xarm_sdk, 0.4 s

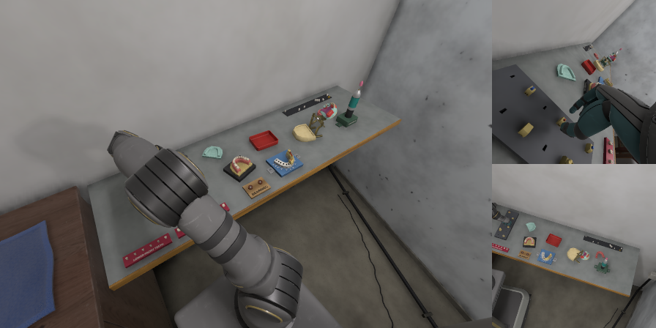R 503 -22 50, 0 -2 -100, -8 -100 2, 12, tips 12 22 104, 13 57 105, 5 37 62. Base. Head -39 48. Camera 1 109 608, 52 -43 -74, -63 -78 0
arm.set_servo_cartesian([503.3, -21.8, 50.0, 179.0, -0.1, -4.8])
arm.set_gripper_position(125)
arm.move_thumb(12.5, 22.2, 104.2)
arm.move_index(12.8, 56.8, 105.4)
arm.move_middle(5.5, 36.5, 62.0)
base.move(0.0, 0.0, 0.0)
head.move(-39.1, 47.6)

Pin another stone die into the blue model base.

arm.set_servo_cartesian([502.6, -22.0, 28.3, 179.1, -0.1, -4.8])
arm.set_gripper_position(127)
arm.move_thumb(12.3, 22.4, 104.2)
arm.move_index(12.6, 56.8, 105.4)
arm.move_middle(5.4, 36.6, 62.2)
base.move(0.1, 0.2, 0.0)
